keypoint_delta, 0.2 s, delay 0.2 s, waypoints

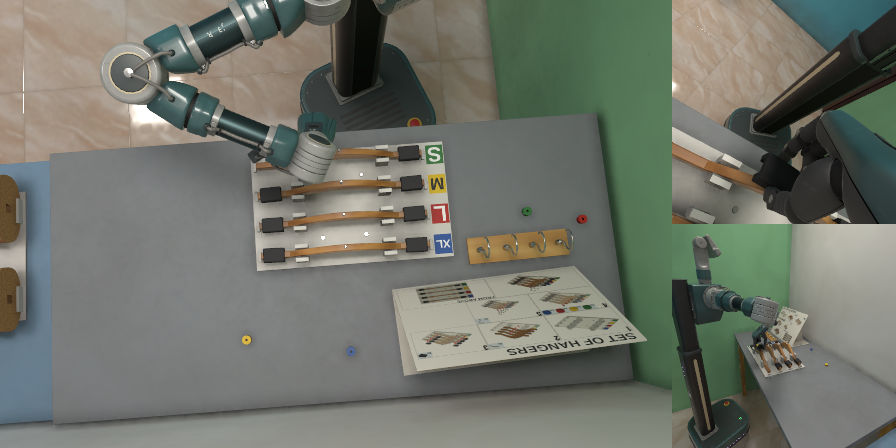R -59 1203 327, 2 99 -13, -1 13 99, 15, tips 16 26 124, 16 67 126, 7 45 63, -10 43 56, -22 42 51. Base. Camera 2119, 0 99 13, 100 1 0

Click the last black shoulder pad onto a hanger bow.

R414545495502502509500499481t502519495i502481494m500499500r500499500l500500500 B500500500
